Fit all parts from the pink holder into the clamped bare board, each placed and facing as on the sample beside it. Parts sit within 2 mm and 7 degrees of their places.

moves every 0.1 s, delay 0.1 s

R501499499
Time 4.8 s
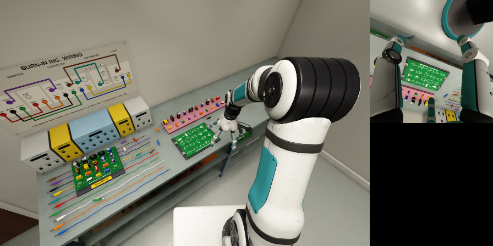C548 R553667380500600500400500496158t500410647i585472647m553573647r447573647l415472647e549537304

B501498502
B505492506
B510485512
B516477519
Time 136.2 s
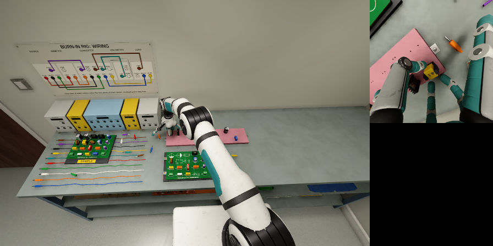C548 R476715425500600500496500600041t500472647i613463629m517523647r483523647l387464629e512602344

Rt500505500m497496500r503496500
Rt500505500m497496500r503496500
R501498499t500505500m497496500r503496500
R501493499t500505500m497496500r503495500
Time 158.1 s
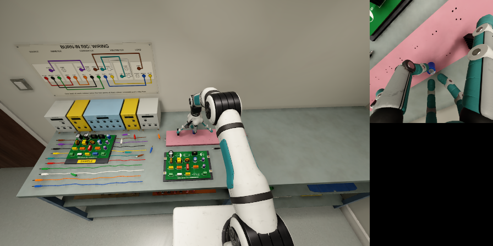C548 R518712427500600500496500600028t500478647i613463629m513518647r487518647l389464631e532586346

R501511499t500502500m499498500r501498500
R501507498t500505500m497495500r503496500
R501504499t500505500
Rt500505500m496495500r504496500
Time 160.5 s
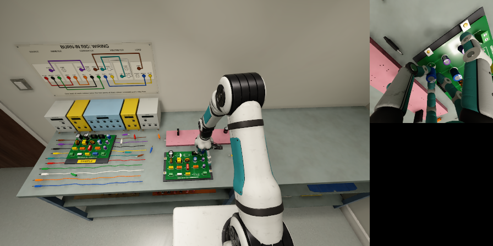C548 R529713384500600500400500496017t500484646i590471645m510513647r490513646l405469643e536561333

hold
hold
R501502499
R501505499
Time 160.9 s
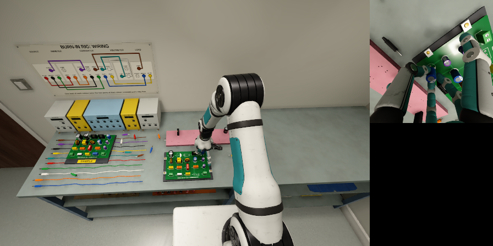C548 R529714384500600500400500496017t500484646i590471645m510513646r490513646l405469643e536562334

R501506499
R501505499
R501504499
R501503499
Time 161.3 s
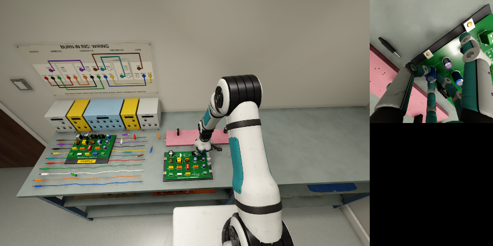C548 R529716384500600500400500496017t500484646i589471645m510513646r490513646l405469643e536564335

hold
R501500499
hold
hold
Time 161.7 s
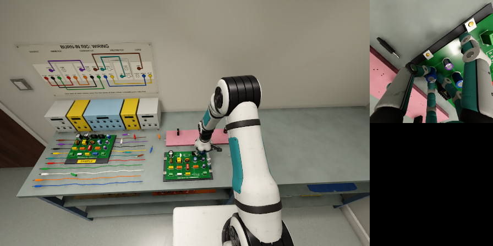C548 R529717384500600500400500496017t500484646i589471645m510513646r490513646l405469643e536565336

Rt500508495m495494496r504493496l496499498
Rt500503499m498498499r501498499l499500499
Rt500499500m500501500r500501500l501500500
Rr500501500l501500501
Rm501501500r500501500l503501502
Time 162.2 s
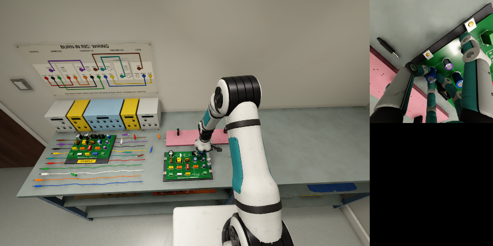C548 R529717384500600500400500496018t500483647i589471645m510513647r490514647l405469643e536565336

Rt500499500r499501500
Rt500497500i504499498m502503500r498502500l498499499
Rt500495500m503504500r497503500l496499498
Rt500497500i506498497m502503500r498502500l494498496
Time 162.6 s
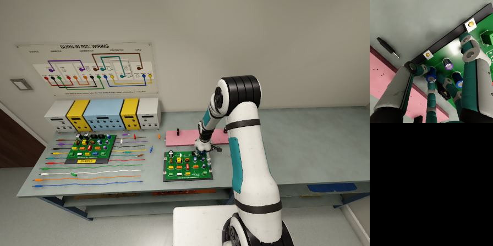C548 R529717384500600500400500496022t500481647i590471645m511515647r489516647l406470644e536565336

Ri512496493r499502500l492497495
R501498499i513495492l488496491
R501492499i512496491l491497493
R501485499i510496492l493498494
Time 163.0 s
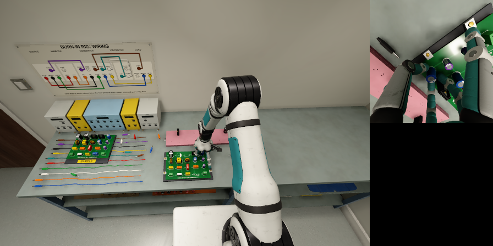C548 R529717384500600500400500496028t500478647i601467639m513518647r487518647l398467639e536565336

R501478499i508497493l494498495
R503474502t500498500m501501500r499501500l494498495
R511478509t500496500m503504500r497503500
R521485519t500496500l498499498
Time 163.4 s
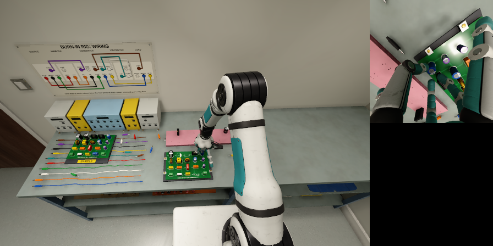C548 R529709385500600500400500496029t500478647i611464630m513518647r487518647l389464631e537559331

R532492531m502503500
R541497540
R546499545r500501500
R547499546
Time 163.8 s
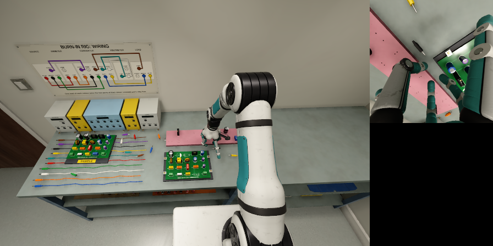C548 R542705397500600500400500496036t500474647i612463629m516521647r484521647l388464630e544562334

R547499546
R546500545
R543500541
R537501535
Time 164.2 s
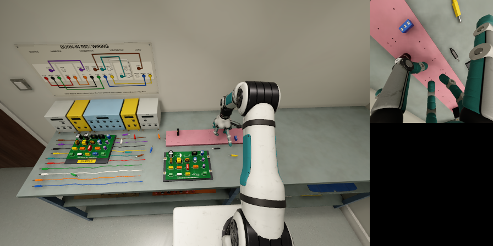C548 R562705418500600500400500496037t500474647i612463629m516521647r484522647l388464630e554574342

R524502523501500500500
R512503512
R504502504
R501501500
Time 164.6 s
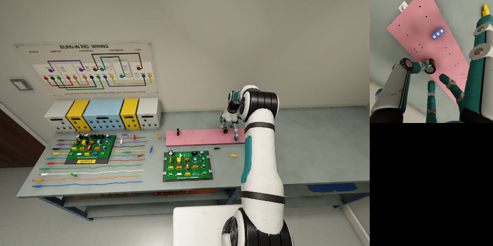C548 R573706429500600500400500496037t500474647i612463629m516521647r484522647l388464630e560585346

R500501499
hold
hold
hold
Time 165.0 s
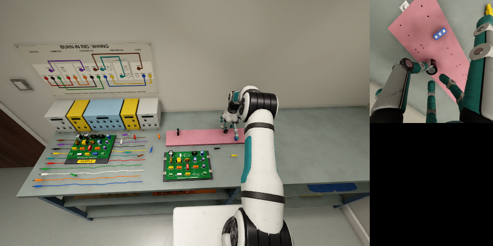C548 R574707429500600500400500496037t500474647i612463629m516521647r484522647l388464630e560586346

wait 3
R499498498
hold
R500499499
hold
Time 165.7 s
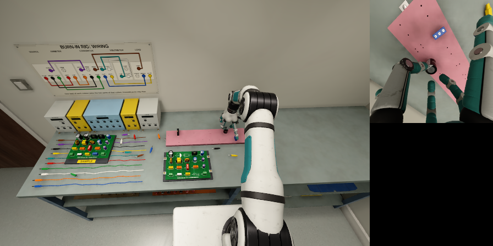C548 R573707429500600500400500496037t500474647i612463629m516521647r484522647l388464630e560586346

R501501499
R501508499
R500515499
R500516499
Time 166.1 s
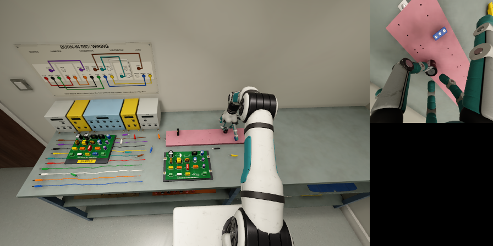C548 R573709429500600500400500496037t500474647i612463629m516521647r484522647l388464630e560587346

R500512499t500502500m499498500r501498500
R501507499t500505500m497496500r503496500
R501504499t500505500r503496500
Rt500505500m497496500r503496500
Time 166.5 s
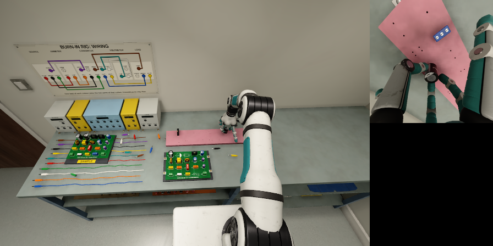C548 R573714429500600500400500496032t500477647i612463629m514519647r486520647l388464630e560591348

Rt500505500m497496500r503496500
R500499499t500501499m499499499r501499499
R500499499t500505497i499501501m497496497r503496497
R500495499t500509494i495502504m495493495r505493495l503501502
R499490498t500512494i494502505m493491495r506491495l506502505
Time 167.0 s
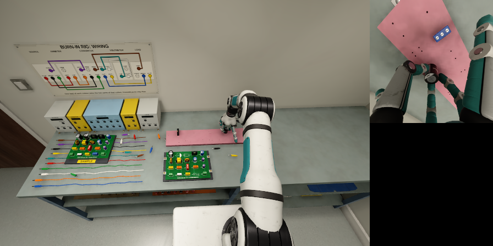C548 R573715429500600500400500496027t500479647i612463630m513517647r487517647l388464630e560591348

R496486496i494502505l508503507
R490486493i494502505l506502504
R476490485i494502505l503501502
R460495477i494502504r506492495l502501501
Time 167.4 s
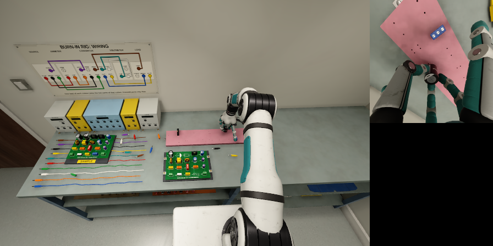C548 R571710428500600500400500496025t500480646i606466635m512517646r488517646l398467638e559586346

R449498470i494502504l505502503
R444498467i494502504l506502504
R443499465i493502504l506502504
R443499465i493502504l505502503
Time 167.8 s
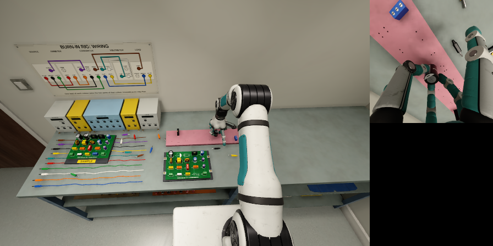C548 R551709416500600500400500496025t500480646i599468640m512517646r488517646l402468641e549575342

R443499466
R443499467i496501502l501500500
R443499466i497501501m495491495l501500500
R443499465i497501501l502500501
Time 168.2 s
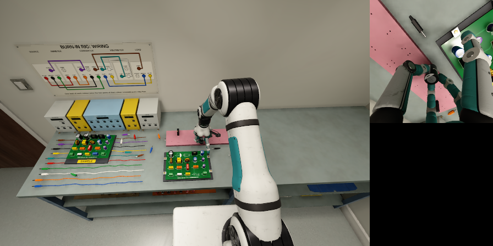C548 R525709402500600501400500496025t500480646i592470644m512517646r488517646l407470644e535567337

R444499466
R448499468m494492495l503501501
R458499475
R471501482
